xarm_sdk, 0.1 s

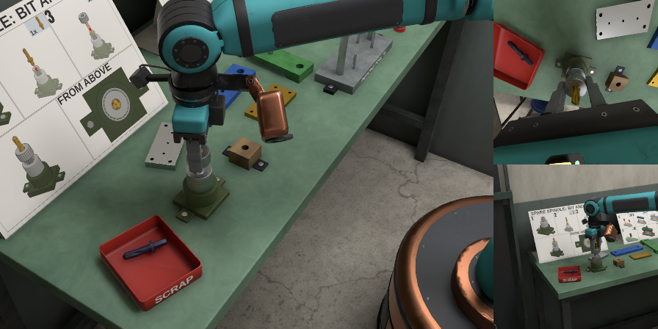R 699 -259 108, 0 0 -100, -56 -83 0, 38. Camera 968 392 779, -34 -62 -70, -88 48 0
arm.set_servo_cartesian([698.8, -259.3, 107.7, -179.9, 0.0, -34.0])
arm.set_gripper_position(290)

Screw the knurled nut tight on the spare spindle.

arm.set_servo_cartesian([698.6, -258.4, 107.2, -179.9, 0.1, -40.8])
arm.set_gripper_position(213)
